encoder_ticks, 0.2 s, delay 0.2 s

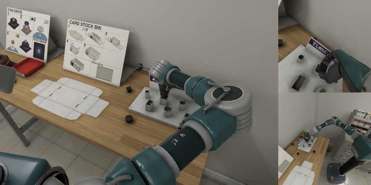R joints 98 46 -113 86 -119 55 -109, 671 -239 948, 1 2 -100, 96 -28 0, 26, tips 15 25 124, 23 66 125, 5 66 125, -10 43 56, -22 42 51. Torso joints 704. Base. Camera -28 -276 1567, 73 17 -66, 18 -98 -4
3166,2576,764,3031,693,2672,804,26,15,25,124,23,66,125,5,66,125,-10,43,56,-22,42,51,704,0,0,2048

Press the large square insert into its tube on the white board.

3138,2569,760,3020,669,2650,823,11,18,54,114,22,51,121,5,52,119,-11,43,56,-22,42,51,704,0,0,2048
